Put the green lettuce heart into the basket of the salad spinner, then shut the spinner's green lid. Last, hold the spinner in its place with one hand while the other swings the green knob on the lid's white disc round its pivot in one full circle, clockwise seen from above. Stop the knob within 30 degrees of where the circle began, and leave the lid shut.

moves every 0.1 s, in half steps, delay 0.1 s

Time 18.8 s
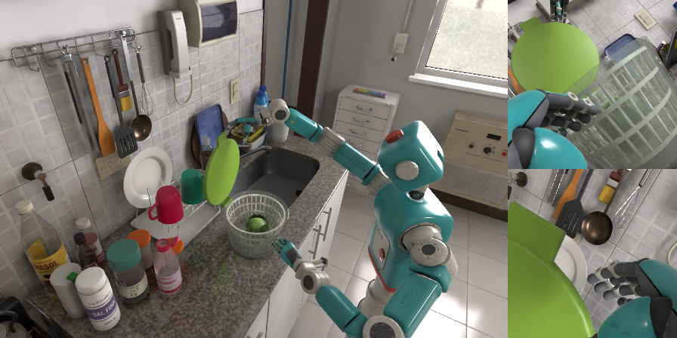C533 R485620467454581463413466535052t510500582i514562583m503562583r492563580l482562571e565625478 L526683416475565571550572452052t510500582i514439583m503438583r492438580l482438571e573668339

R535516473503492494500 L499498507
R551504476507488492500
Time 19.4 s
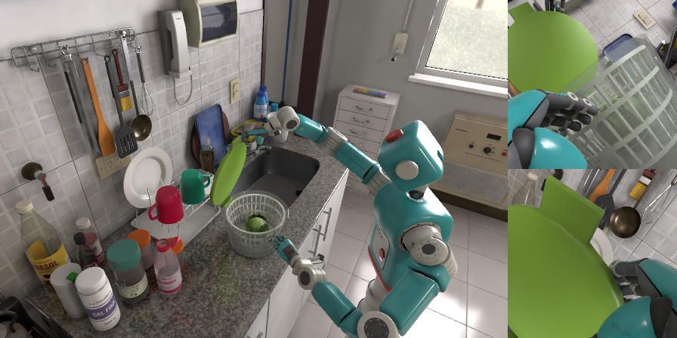C533 R500625460467587463406472519053t510500582i513564582m503563583r492563580l481562571e572627487 L525682417475566571550572452052t510500582i514439583m503439583r492438580l482438571e573668340

R577524471513478486500 Lm499498500
R576532472515478485500i501494501
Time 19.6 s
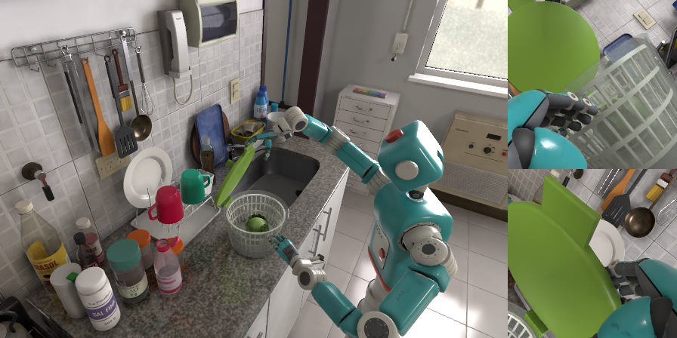C533 R508627457474590465403476511053t510500582i514564582m502563583r492563580l481562571e575628490 L525682417475566571550572452052t510500582i514439583m503439583r492438580l482438571e573668340

R571540472516478487500
R565546473516480487500 Lm500497500
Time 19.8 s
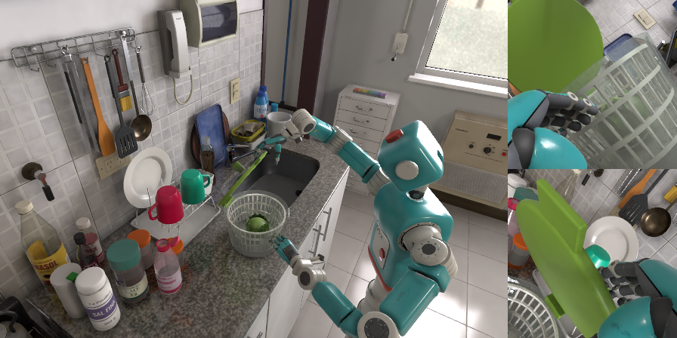C533 R515631454481593469402481502053t510500582i514563583m503563583r492563580l481562571e578630492 L525682417475566571550572452052t510500582i514439583m502439583r492438580l482438571e573668340

R560554476516480487500i501494501
R554560478518480486500
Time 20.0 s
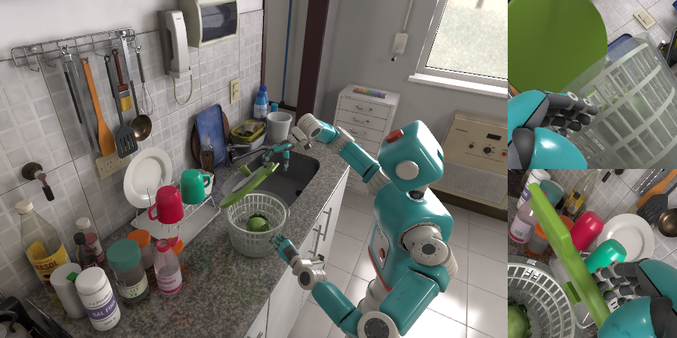C533 R522636452487595473401485494052t510500582i514563583m503562583r492563580l481562571e580632494 L525682417475566571550572452052t510500582i514439583m502439583r492438580l482438571e573668340

R549566481519482488500
R543570482520482490500
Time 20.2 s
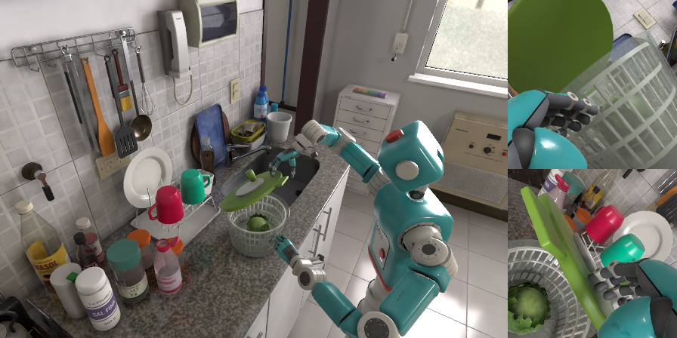C533 R527643450493597478401490486052t510500582i515562583m503562583r492563580l481562571e582633496 L525683417475566571550572452052t510500582i514439583m502438583r492438580l482438571e573668340

R536572486520482490500i499495501
R528572488520484490500i499495500
